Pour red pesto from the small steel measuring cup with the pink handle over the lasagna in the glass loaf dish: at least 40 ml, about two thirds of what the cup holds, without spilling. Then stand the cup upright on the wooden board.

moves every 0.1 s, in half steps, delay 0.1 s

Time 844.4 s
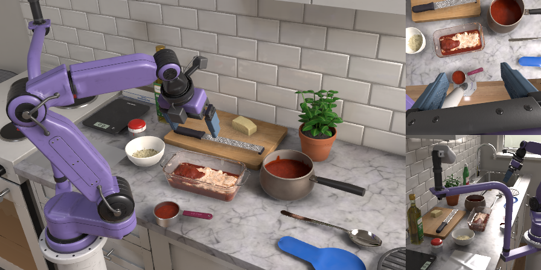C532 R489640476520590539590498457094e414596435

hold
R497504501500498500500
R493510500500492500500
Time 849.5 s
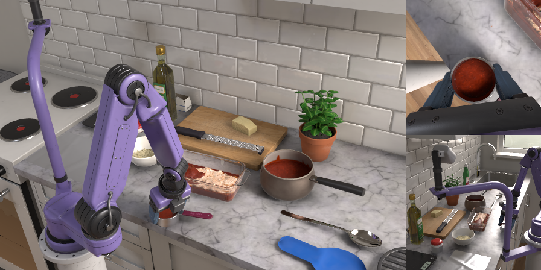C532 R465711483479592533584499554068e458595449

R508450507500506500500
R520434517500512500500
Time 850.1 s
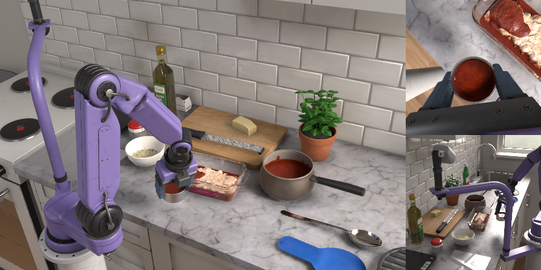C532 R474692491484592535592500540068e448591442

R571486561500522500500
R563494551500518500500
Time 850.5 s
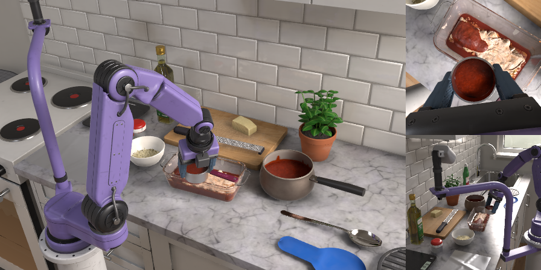C532 R488689502489592537596501527068e455593449

R520500517
R510500506500502500500
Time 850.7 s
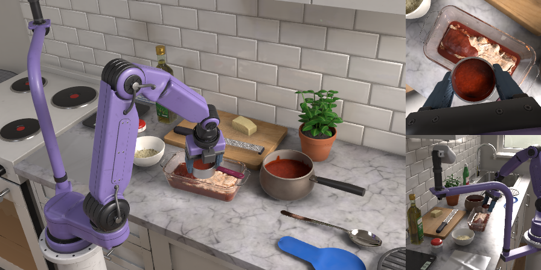C532 R492689506491592538597500524068e457593451

hold
hold
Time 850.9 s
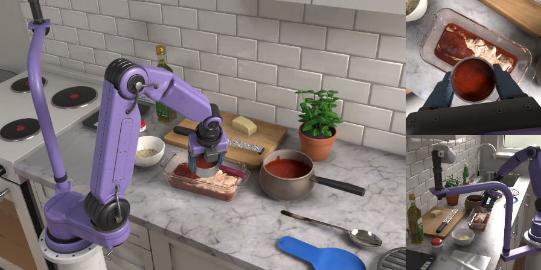C532 R493689507491592538597500523068e458594452

hold
R498498499494500499500
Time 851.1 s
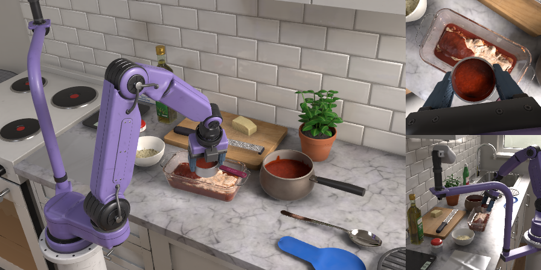C532 R493689507491592538597500523068e458594452

R499496497486500496500
R500494496478500494500
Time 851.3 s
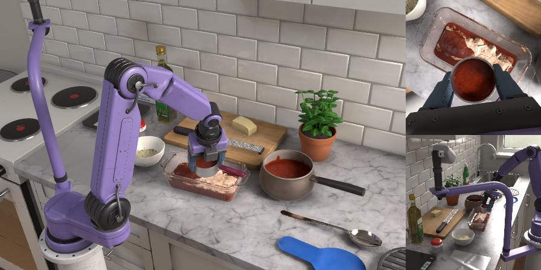C532 R493689506492594534597500523068e458593452

R500494496469500493500
R500494496465500493500
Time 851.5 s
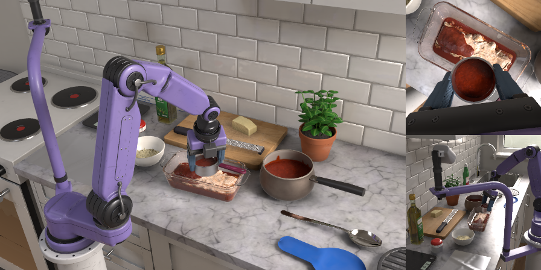C532 R493688506494597525597500523068e457593453

R502494497464500490500
R502494497464500490500
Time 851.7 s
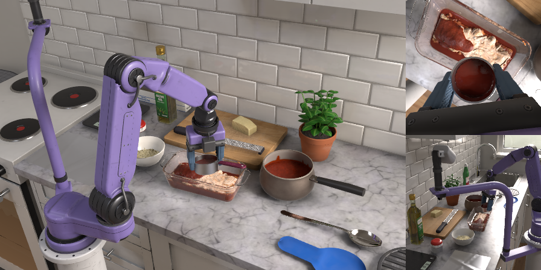C532 R493688505497599512597500523068e457593457

R501496498464500490500
R500496500463502492500
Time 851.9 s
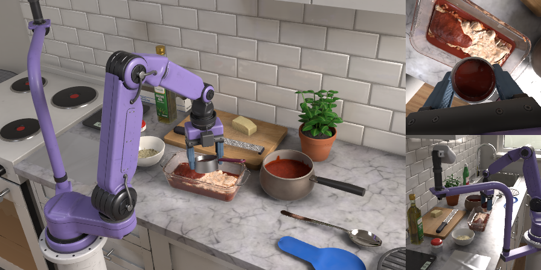C532 R493687505501600498597500523068e457593461

R500496500463502492500
R502496501465500493500
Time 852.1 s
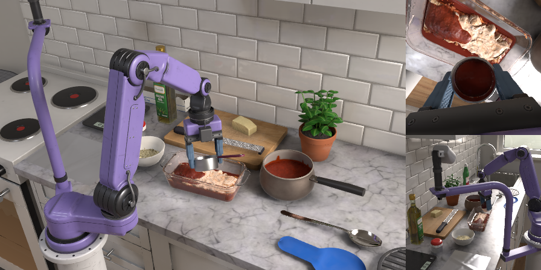C532 R493687505504599483598500522068e458594466

R501494503466500491500
R499492502464500490500
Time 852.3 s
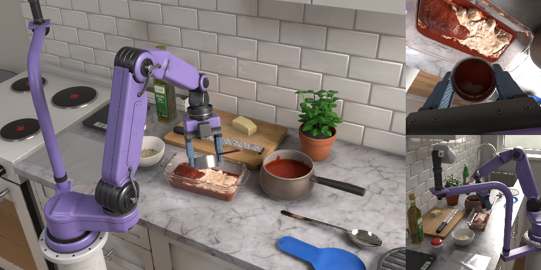C532 R493686505506595470598500522068e459595472

R499492502463500492500
R498492503465500493500
